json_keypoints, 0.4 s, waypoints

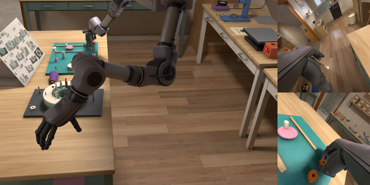R 42 -771 33, 0 0 -100, -5 -100 0, 18, tips 15 30 124, 22 62 125, 5 63 125, -11 40 64, -27 38 58. L 592 424 327, 0 0 -100, -100 0 0, 96, tips 15 12 123, 26 -105 124, 5 -106 125, -16 -106 122, -40 -102 103. Base. Camera 740 1144 947, -42 -72 -55, -87 49 3
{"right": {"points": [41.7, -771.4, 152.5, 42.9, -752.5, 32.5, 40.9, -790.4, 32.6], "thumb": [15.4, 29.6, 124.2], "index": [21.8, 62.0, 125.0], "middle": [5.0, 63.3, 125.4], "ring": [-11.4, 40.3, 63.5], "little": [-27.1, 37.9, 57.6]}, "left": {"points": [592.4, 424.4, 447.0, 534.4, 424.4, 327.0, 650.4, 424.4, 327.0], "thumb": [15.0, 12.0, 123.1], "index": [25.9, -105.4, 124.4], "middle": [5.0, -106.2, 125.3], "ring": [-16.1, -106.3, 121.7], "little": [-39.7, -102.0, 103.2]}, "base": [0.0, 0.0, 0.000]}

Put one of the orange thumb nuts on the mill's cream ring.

{"right": {"points": [41.7, -771.4, 154.5, 42.5, -759.9, 34.5, 41.3, -783.0, 34.6], "thumb": [16.1, 39.6, 122.3], "index": [21.7, 58.6, 124.0], "middle": [5.0, 58.2, 123.4], "ring": [-11.4, 40.3, 58.6], "little": [-27.1, 37.8, 54.7]}}
